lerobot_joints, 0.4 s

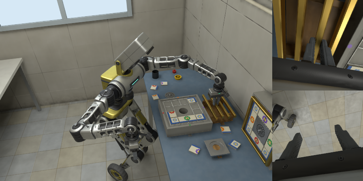R joints 89 84 -73 113 96 -104 -10, 352 -398 162, 0 0 -100, 63 -78 0, 74. L joints 98 25 -105 47 103 -86 -31, 602 251 106, 0 0 -100, -78 -63 0, 13. Torso joints 321. Base. Camera 828 -993 1161, -46 64 -61, 84 53 -8
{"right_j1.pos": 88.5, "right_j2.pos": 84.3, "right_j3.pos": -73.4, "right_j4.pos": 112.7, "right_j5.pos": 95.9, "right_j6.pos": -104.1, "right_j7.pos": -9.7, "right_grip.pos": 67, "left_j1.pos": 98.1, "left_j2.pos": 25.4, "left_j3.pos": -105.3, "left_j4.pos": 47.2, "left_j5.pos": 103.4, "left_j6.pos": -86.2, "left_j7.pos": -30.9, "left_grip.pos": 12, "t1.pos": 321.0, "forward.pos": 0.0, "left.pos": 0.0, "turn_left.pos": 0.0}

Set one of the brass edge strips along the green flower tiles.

{"right_j1.pos": 88.5, "right_j2.pos": 84.3, "right_j3.pos": -73.4, "right_j4.pos": 112.7, "right_j5.pos": 95.9, "right_j6.pos": -104.0, "right_j7.pos": -9.7, "right_grip.pos": 67, "left_j1.pos": 102.5, "left_j2.pos": 24.9, "left_j3.pos": -106.3, "left_j4.pos": 53.3, "left_j5.pos": 105.6, "left_j6.pos": -87.9, "left_j7.pos": -38.7, "left_grip.pos": 0, "t1.pos": 321.0, "forward.pos": 0.0, "left.pos": 0.0, "turn_left.pos": 0.0}
